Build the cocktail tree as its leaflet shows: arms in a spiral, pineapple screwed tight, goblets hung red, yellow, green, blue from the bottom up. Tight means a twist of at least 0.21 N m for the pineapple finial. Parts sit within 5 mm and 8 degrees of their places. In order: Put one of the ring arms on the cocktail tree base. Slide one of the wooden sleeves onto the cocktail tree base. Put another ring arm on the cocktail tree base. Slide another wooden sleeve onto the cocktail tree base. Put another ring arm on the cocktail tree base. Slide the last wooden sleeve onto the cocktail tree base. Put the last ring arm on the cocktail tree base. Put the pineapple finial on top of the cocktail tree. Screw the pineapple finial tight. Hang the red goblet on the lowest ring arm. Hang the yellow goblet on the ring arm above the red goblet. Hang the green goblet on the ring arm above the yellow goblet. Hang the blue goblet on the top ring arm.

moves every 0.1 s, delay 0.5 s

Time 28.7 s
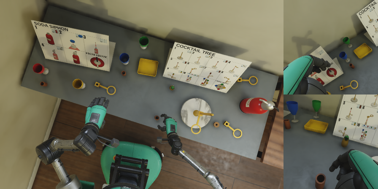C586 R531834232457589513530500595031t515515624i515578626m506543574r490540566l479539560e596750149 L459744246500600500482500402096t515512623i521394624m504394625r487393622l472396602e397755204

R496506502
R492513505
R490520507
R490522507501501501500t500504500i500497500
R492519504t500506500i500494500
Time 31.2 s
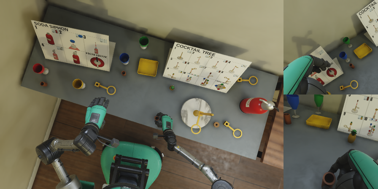C586 R526845236456589514531500595011t515528624i515566625m507544569r490540561l479540555e594758157 L459744246500600500482500402096t515512623i521394624m504394625r487393622l472396602e397755204

R500488499i502489497m500501498r499501499l500501499
R501475499
R506461499
R511453499r500501499l500501499
R517448499e496461472
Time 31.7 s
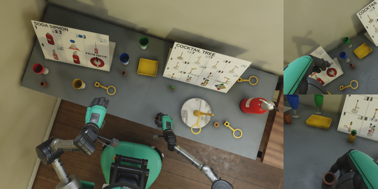C586 R526845236456589514531500595011t515528624i515566625m507544565r490541557l479540552e594758157 L459744246500600500482500402096t515512623i521394624m504394625r487393622l472396602e397755204

R521448499499499499500e493460470
R523448500
R524448500500500499500
R525448500
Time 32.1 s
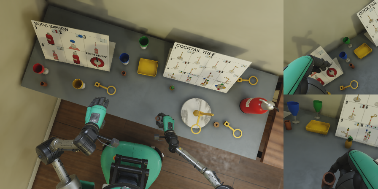C586 R529831235456589515531500595012t515528624i516565625m507545563r490541557l478541551e594749151 L459744246500600500482500402096t515512623i521394624m504394625r487393622l472396602e397755204

R524448500
R524448499
R524449499
R525449499
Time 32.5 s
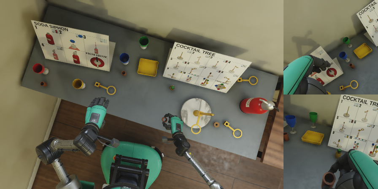C586 R538810235456589514530500595012t515528624i516565625m507545563r490542556l478542551e592735138 L459744246500600500482500402096t515512623i521394624m504394625r487393622l472396602e397755204

R525449500
R525449500
R525449501
R526450501
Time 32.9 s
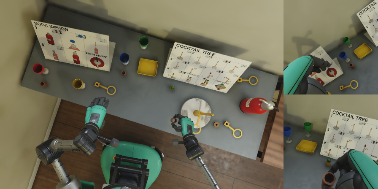C586 R547789235456589514530499595012t515528624i516565625m507545563r490542556l478542551e595736127 L459744246500600500482500402096t515512623i521394624m504394625r487393622l472396602e397755204

R528452502499500499500
R533458503
R540466504
R548480505
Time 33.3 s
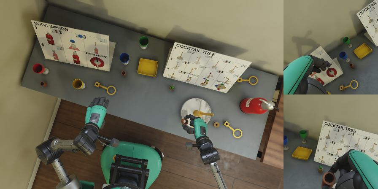C586 R558768235456589514530500595012t515528624i516565625m507545563r490542556l478542551e596737124 L459744246500600500482500402096t515512623i521394624m504394625r487393622l472396602e397755204

R553492505
R555504505
R550510506500500500500
R530514508
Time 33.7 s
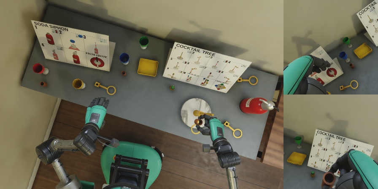C586 R572751236457589513530500595012t515528624i516565625m507545563r490542556l478542551e594735126 L459744246500600500482500402096t515512623i521394624m504394625r487393622l472396602e397755204

R508515509
R497510506
Rt502510498i501490497r500501500
hold
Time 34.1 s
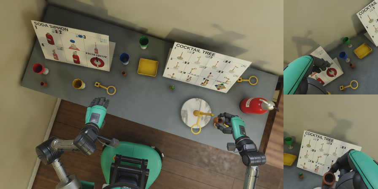C586 R593751238456589513530500596012t515528624i516565625m507545563r490542556l478542551e596738130 L459744246500600500482500402096t515512623i521394624m504394625r487393622l472396602e397755204

hold
R495501502
R488503505501500500500
R482506507
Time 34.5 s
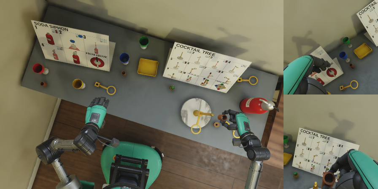C586 R595755241457589513530500596012t515528624i516565625m507545563r490542556l478542551e596739132 L459744246500600500482500402096t515512623i521394624m504394625r487393622l472396602e397755204

R482509506502500501500
R488512504
R496517501
R500528500
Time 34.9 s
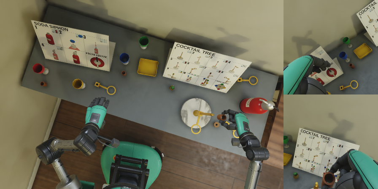C586 R593755241457589514530500595012t516528624i515565625m507545563r490543556l478542551e596739132 L459744246500600500482500402096t515512623i521394624m504394625r487393622l472396602e397755204

R501539500
R500547500
R500549500
R500551500
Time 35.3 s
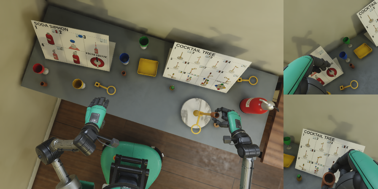C586 R588760243456589515530498595012t516528624i515565625m507545563r490543556l478542551e597740131 L459744246500600500482500402096t515512623i521394624m504394625r487393622l472396602e397755204

R500551500
R500550499
R500550499
R500547500
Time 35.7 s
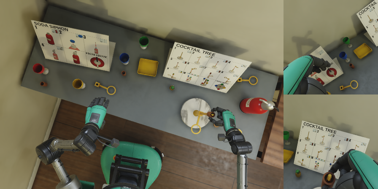C586 R588779243456589515530499595012t516528624i515565625m507545563r490543556l478542551e600747129 L459744246500600500482500402096t515512623i521394624m504394625r487393622l472396602e397755204

R500542500
R500528500
R500515500
hold
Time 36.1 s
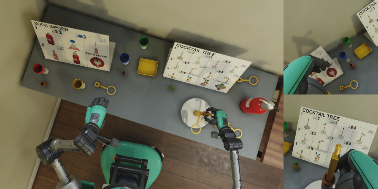C586 R588800243456589515530499595012t516528624i515565625m507545563r490543556l478542551e603753128 L459744246500600500482500402096t515512623i521394624m504394625r487393622l472396602e397755204

R500501499
hold
hold
R500500500t500508498i501493498
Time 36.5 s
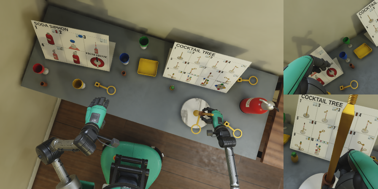C586 R588812244456589515530498595012t516528624i515565625m507545563r490543556l478542551e603756129 L459744246500600500482500402096t515512623i521394624m504394625r487393622l472396602e397755204

Rt500503499i500497499
R500499500t500499500i500501500
Rt500498500i500501500
Rt500498500i500502500
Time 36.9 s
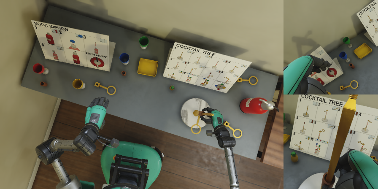C586 R588813243456589515530498595012t516528624i515565625m507545563r490543556l478542551e603756129 L459744246500600500482500402096t515512623i521394624m504394625r487393622l472396602e397755204

R501498500t500498500i500502500
R504490498t500494500i500505500m500500502r500499501l500499501
R510480496t500493500i500507500m500499506r500497503
R520470493500502500500t499494500m500498507r500498506l501498505
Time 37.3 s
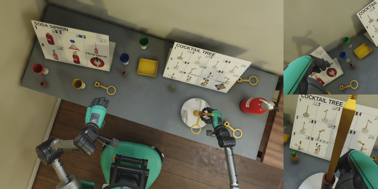C586 R588813243456589515530499595014t516526624i515567625m507545563r490543556l478542551e603756129 L459744246500600500482500402096t515512623i521394624m504394625r487393622l472396602e397755204

R528467490500504501500m500499507l500499503
R537475485500508501500m499500505r500500503l501499506
R544488481500512502500t500498500i500502500m499501504r500500502
R547501476500513502500t500498500i500502500r500500502l501499504
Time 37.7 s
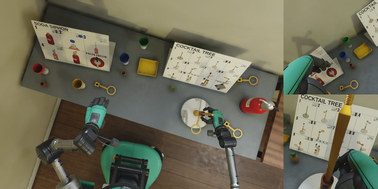C586 R590809243456589515530499595021t516521624i515571625m507544565r490542557l478541552e604756128 L459744246500600500482500402096t515512623i521394624m504394625r487393622l472396602e397755204

R544511472500511502500i500502500r500500502l500500502
R540520471500509501500r500500502
R538526473500508501500r500500502l500500501
R536532477500507501500r500500502
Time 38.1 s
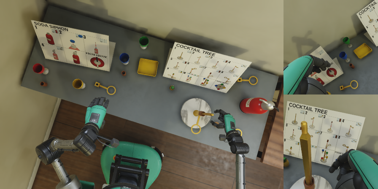C586 R605799237457588520540499592026t515518624i515575625m506543573r490540562l479539557e605760121 L459744246500600500482500402096t515512623i521394624m504394625r487393622l472396602e397755204

R534537481500507500500
R532540485500506500500
R530542487500506500500
R526544491500505500500e498508498
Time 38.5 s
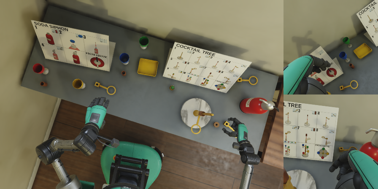C586 R622806226457586527553500585029t515517624i515577625m506544574r490540565l479539559e606779112 L459744245500600500482500402096t515512623i521394624m504394625r487393622l472396602e397755204

R520545495500504500500
R512538499500503500500
R505528502
R501515503
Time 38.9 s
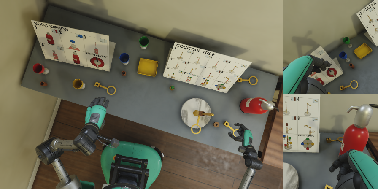C586 R635822220459586531560500580029t515517624i515577625m506544574r490540566l479539560e604790109 L459744246500600500482500402096t515512623i521394624m504394625r487393622l472396602e397755204

hold
R500500500500501500500
hold
hold
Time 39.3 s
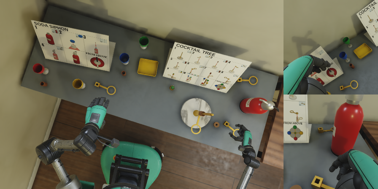C586 R641838219460586532563500577029t515517624i515577625m506544574r490540566l479539560e604792110 L459744246500600500482500402096t515512623i521394624m504394625r487393622l472396602e397755204

R496506504
R491513509
R489519512500501500500
R490521512t500503500i500498500
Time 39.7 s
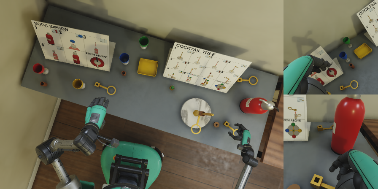C586 R641839219460586533564500577029t515517624i515577625m506544574r490540566l479539560e604793111 L459744246500600500482500402096t515512623i521394624m504394625r487393622l472396602e397755204

R493519509501501500500t500505500i500496500
R496514505
R498508501t500504500i500496500
Rt500504500i500496500l500500499
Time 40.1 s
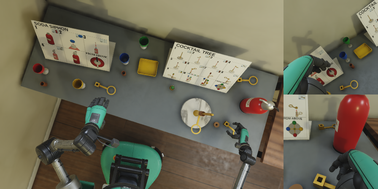C586 R638844222460586533564500577029t515517624i515577625m506544574r490540566l479539560e603794112 L459744246500600500482500402096t515512623i521394624m504394625r487393622l472396602e397755204

Rt500501500i500499500l501500500
R500499500t500502500i500498500
Rt500509498i500491498m500500498r500500498l500500499
Rt500504500i500496500m500500501r499500500l499500500
